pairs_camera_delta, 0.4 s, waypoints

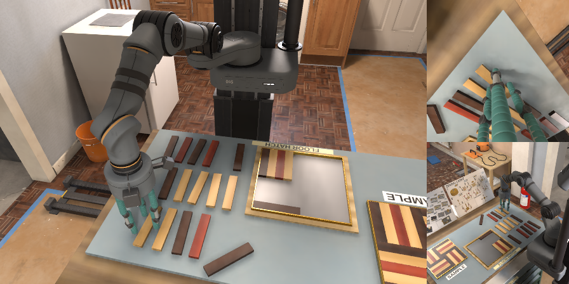R -174 201 764, 3 77 64, -96 -16 24, 47. Base. Camera 667, -4 -77 -64

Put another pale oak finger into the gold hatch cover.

position x=+0 y=+0 z=+0 grip=-21 | base forward=+0 left=+0 turn_left=+0.1
